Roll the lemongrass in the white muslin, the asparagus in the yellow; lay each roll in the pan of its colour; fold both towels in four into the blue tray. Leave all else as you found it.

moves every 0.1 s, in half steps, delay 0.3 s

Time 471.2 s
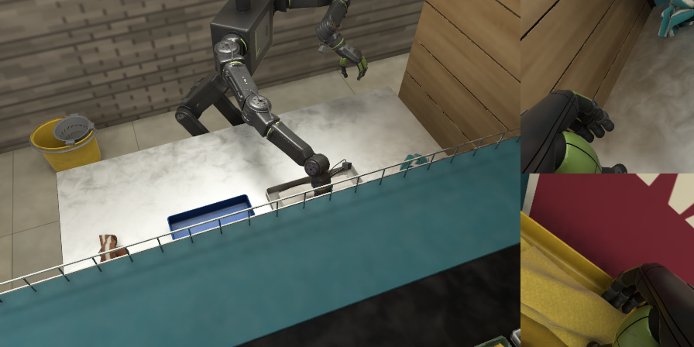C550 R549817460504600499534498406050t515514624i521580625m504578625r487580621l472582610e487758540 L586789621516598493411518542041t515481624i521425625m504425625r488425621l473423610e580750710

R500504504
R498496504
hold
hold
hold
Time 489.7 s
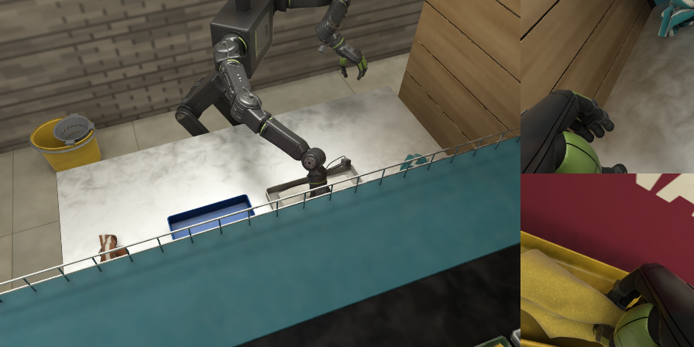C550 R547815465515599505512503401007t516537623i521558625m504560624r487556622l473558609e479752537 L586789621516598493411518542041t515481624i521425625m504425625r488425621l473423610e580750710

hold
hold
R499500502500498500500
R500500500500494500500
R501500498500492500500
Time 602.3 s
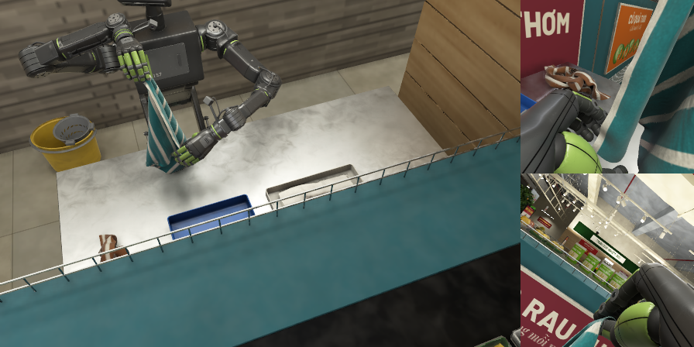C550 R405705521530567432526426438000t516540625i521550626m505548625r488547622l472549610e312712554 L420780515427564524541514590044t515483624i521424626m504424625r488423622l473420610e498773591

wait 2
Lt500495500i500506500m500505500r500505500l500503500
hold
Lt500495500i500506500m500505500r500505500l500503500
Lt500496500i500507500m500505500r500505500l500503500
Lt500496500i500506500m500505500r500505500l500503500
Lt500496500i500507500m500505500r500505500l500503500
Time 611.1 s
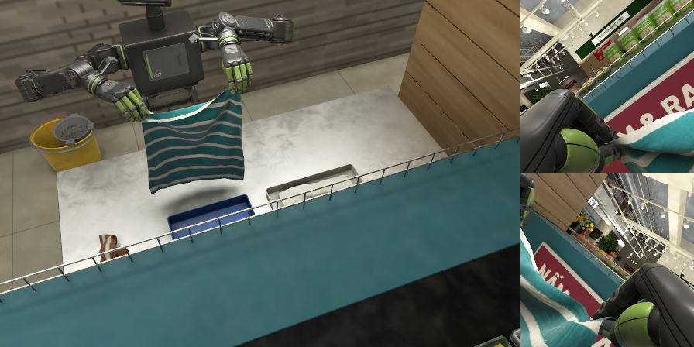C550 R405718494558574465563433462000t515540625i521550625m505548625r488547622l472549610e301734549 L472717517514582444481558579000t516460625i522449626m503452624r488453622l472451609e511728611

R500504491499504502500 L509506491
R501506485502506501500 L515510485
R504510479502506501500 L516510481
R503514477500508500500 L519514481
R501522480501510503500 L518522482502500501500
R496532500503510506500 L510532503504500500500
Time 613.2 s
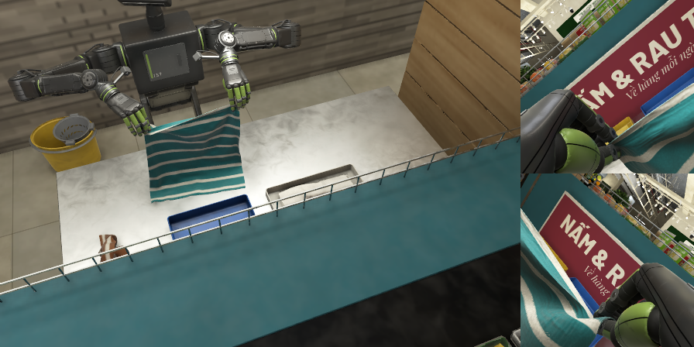C550 R397751513537588470568453444000t515540625i521550626m505548625r488547622l472549610e290739556 L468751537510590458479543588000t516459625i522449626m503452624r488453622l472451609e520739621

R487542543507502508500 L489542544508500502500
R485542542506502510500 L489542544508500502500
R484540539506504510500 L488540541508500502500
R486534536507502508500 L489536535508500502500
R490528528505502507500 L492528528506500501500
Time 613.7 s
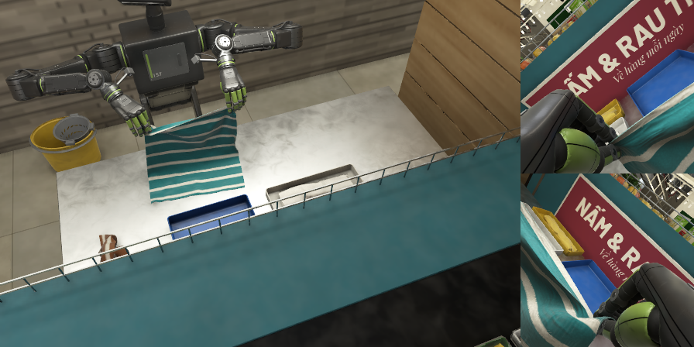C550 R393765525529593476571462440000t515541625i521550626m505548625r488547622l472549610e286742560 L464765549508593465478536591000t516459625i522449626m503452624r488453622l472451609e522743625

R493520521504502505500 L495518518506500501500
R496512512 L500508509
L501502503
hold
hold
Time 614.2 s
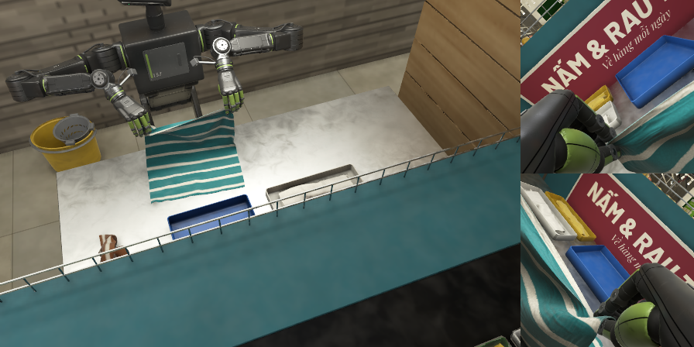C550 R390773533523595479571469437000t515541625i521550626m505548625r488547622l472549610e285743561 L462773556507595470478531592000t516459625i522449626m503452624r488453622l472451609e522745626

R499496502499500502500
hold
hold
hold
hold
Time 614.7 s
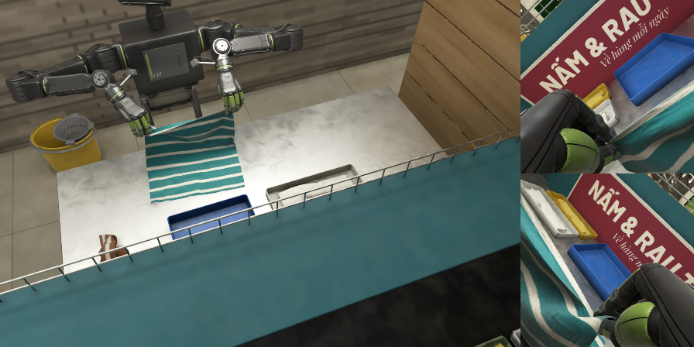C550 R390773533523595480571469437000t515541625i521550626m505548625r488547622l472549610e285743561 L461774556507595471478530593000t516459625i522449626m503452624r488453622l472451609e522745626

hold
R498502495500498500500 L502502492
R500506487 L503508481
R502512479501496503500 L505512469502500501500
R505516473501494503500 L507516456504502500500
R506520467501492503500 L507520447504502500500
R505526460501492503500 L509522444504502502500
R507530456 L507526443504502502500
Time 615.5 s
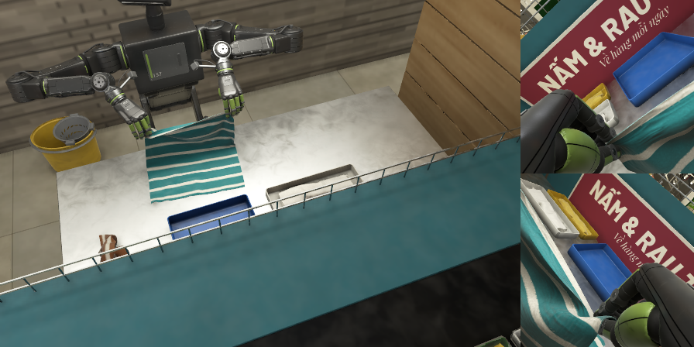C550 R390776530522595481573470438000t515541625i521550626m505548625r488547622l472549610e285744560 L462776551507596472478529593000t516459625i522449626m503452624r488453622l472451609e521747623

R508532455502496501500 L509530444506502501500
R506532458 L508532446506502501500
R504530462501498503500 L507532447506502501500e486510470
R504534462 L506536449508502502500e484506469
R506538458501500503500e518506482 L508538450508502502500
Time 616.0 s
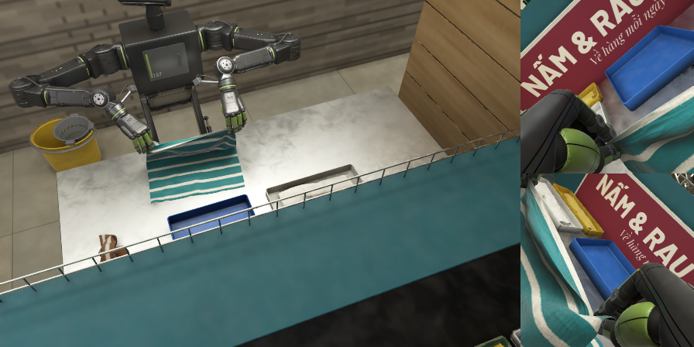C550 R392783520522596483576472442000t515541625i521550626m505548625r488547622l472549610e287746557 L464783538506597476479524595000t516459625i522449626m503452624r488453622l472451609e519750617

R505544460503502504500e521502482 L509542453508500502500
R507544461503502504500e525508479 L508544455510500503500
R506548463503504504500e525514479 L507548461510500503500
R505548464503504504500 L508546463510500503500
R504548471502502505500 L507548470510500503500
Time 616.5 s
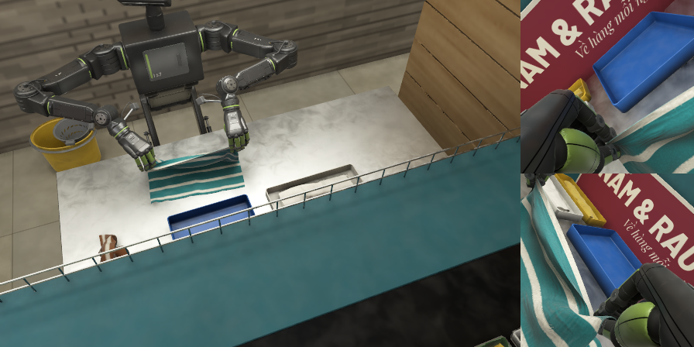C550 R393795508519597485577476441000t515541625i521550626m505549625r488547622l472549610e293749552 L466795523504599485480515597000t516459625i522449626m503452624r488453622l472451609e515754608

R503546477 L505546473508500502500
R502540483501500503500 L506542480508500502500
R502536488503498504500 L505538487506500501500
R502532492503496504500 L503532490504500500500
R501528494501496503500 L504528493
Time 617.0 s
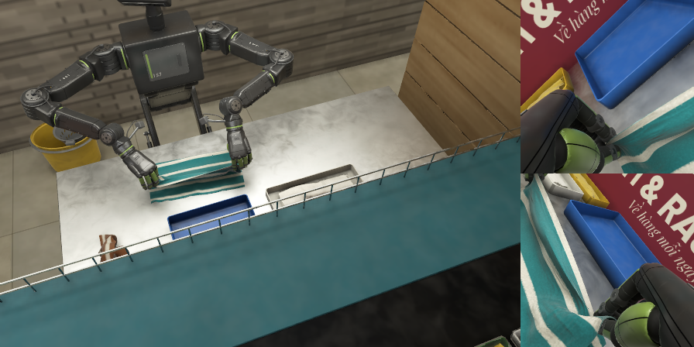C550 R395807499516598487577480439000t515541625i521550626m505549625r488547622l472549610e298752548 L467807515501600494479506598000t516459625i522448626m503452624r488453622l472451609e511757602

R500522496 L503522495502500501500
R499516497500498500500 L503516499504500502500
R498508499 L503506499
hold
hold
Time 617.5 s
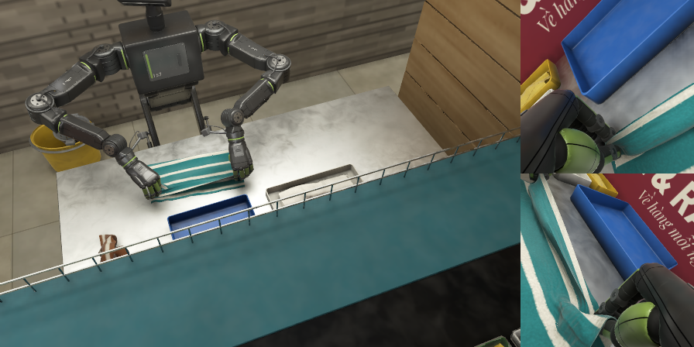C550 R395816497514598489579482441000t515541625i521550626m505549625r488547622l472549610e301755546 L468816512501600498479502598000t516459625i522448626m503452624r488453622l472451609e509761600

hold
R499488511 L500488509496500498500
R497478519 L498478517
R495468527 L497468528494500499500
R494462533498502499500 L494462533492500498500
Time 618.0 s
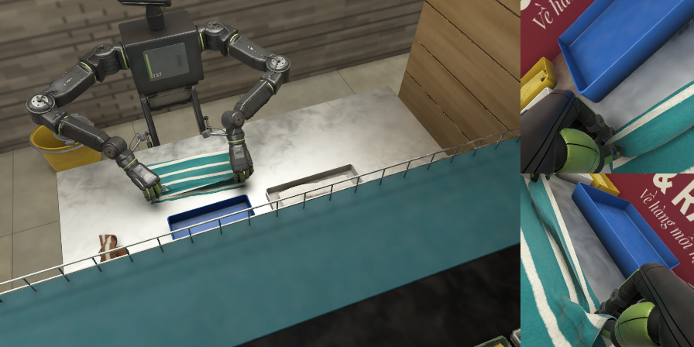C550 R395817496514598489579482442000t515541625i521550626m505549625r488547622l472549610e301755546 L468817512500600499480501598000t516459625i522448626m503452624r488453622l472451609e508762599

R494454537 L494456537490500497500
R493452539498502499500 L493454539489500499500
R494450542498502499500 L493452539489500499500
R494452542499502497500 L494452542492500498500
R492452541499502497500 L492452541492500498500
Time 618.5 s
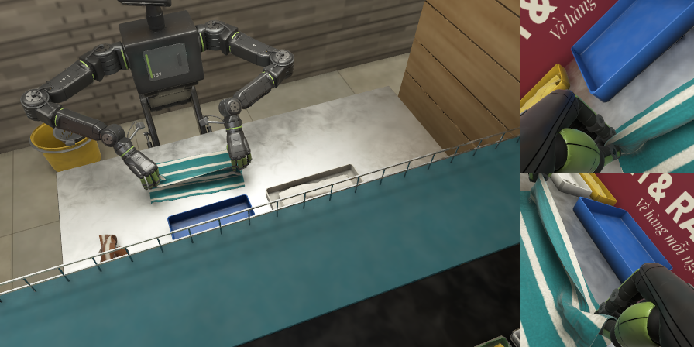C550 R394808504515598488578481441000t515541625i521550626m505549625r488547622l472549610e297753549 L466808520502600492480508598000t516459625i522448626m503452624r488453622l472451609e512759604

R493454544498502499500e480480517 L491454543490500497500
R492454545496502498500 L492456545492500498500
R491458547 L491458547492500498500
R490460549499502497500 L490458549492500498500
R492462550499504497500 L489460551494498499500
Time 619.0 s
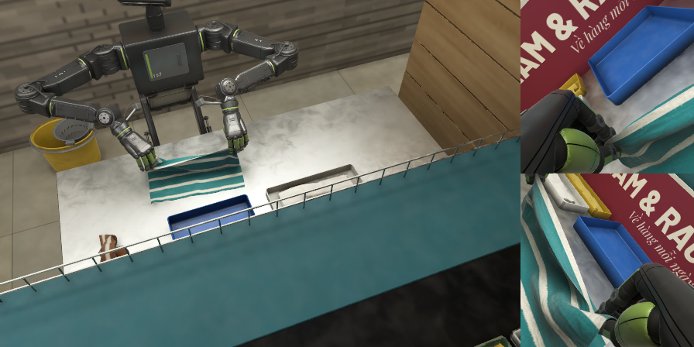C550 R392794516517597486576478440000t515541625i521550626m505549625r488547622l472549610e290749554 L464795531504598483480518596000t516459625i522449626m503452624r488453622l472451609e518754613

R492462550499504497500 L489460551494498499500
R490462549498504499500 L489462551494500499500
R490462549496504498500 L490462549494500499500
R493468544 L493468544496498500500
R499492515 L497492514500500500500
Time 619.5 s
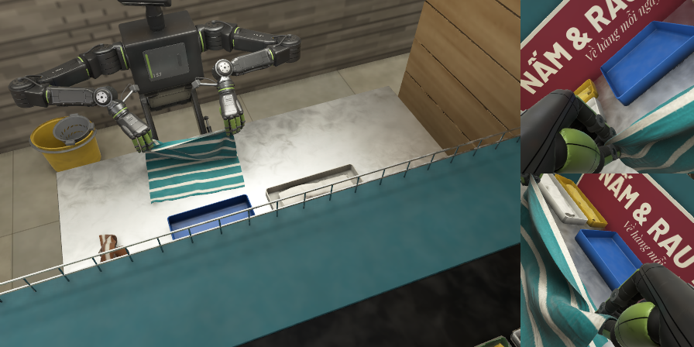C550 R390785528519597484574475438000t515541625i521550626m505549625r488547622l472549610e286747558 L462785543506597476479525595000t516459625i522449626m503452624r488453622l472451609e520751617

R505522482504498502500 L503522481506500501500
R508538463 L509538462510500503500
R509542457503496504500 L510542455510500503500
R508542459503496504500 L509542457510502503500
R509540462503498504500e518502482 L510540460510502503500
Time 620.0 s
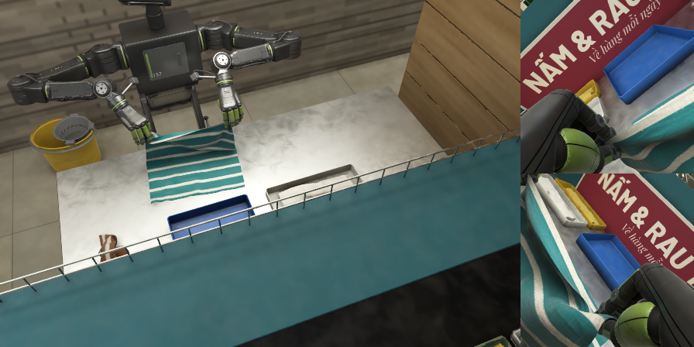C550 R389784531519597484574475437000t515541625i521550626m505549625r488547622l472549610e285746560 L461784547506597476479524595000t516459625i522449626m503452624r488453622l472451609e520749619

R509540462503498504500 L510540460510500503500
R509540462503498504500 L508540459509500500500e487508473
R507540461503498504500 L508542459509500500500
R508540459501496503500 L509542457508500502500
R508540459501496503500 L511542458510500503500
